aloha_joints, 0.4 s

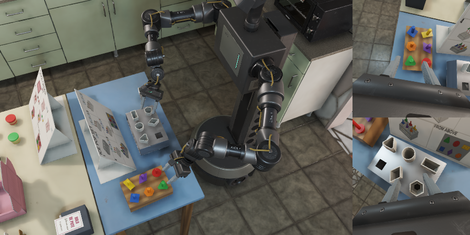R joints 87 15 -98 98 -51 -24 -61, 585 15 131, 41 40 -82, 71 -70 1, 59. L joints 78 63 -74 101 -65 -24 -62, 621 437 186, 59 -1 -81, -3 -100 0, 57. Torso joints 748. Camera 819 1013 1501, -21 -53 -82, -94 35 2
[1.356, 1.096, -1.292, 1.763, -1.127, -0.424, -1.084, 0.52, 1.511, 0.270, -1.718, 1.708, -0.895, -0.426, -1.067, 0.54, 0.748]

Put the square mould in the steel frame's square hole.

[1.356, 1.096, -1.292, 1.762, -1.128, -0.424, -1.084, 0.52, 1.519, 0.542, -1.738, 1.703, -0.774, -0.074, -1.587, 0.54, 0.748]
